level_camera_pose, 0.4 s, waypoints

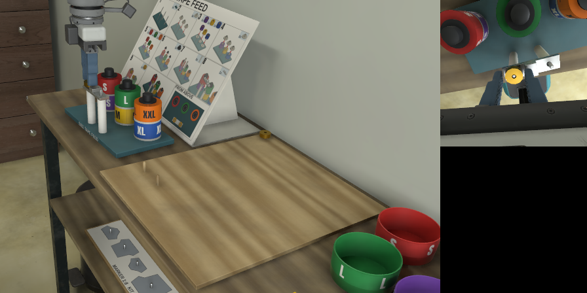R -257 376 1042, -1 100 -1, 45 0 -89, 32. Camera 1319, 3 45 89, 100 -7 0
R436594511499600499545500411032

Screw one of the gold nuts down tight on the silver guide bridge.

R436594511499600500598500478032
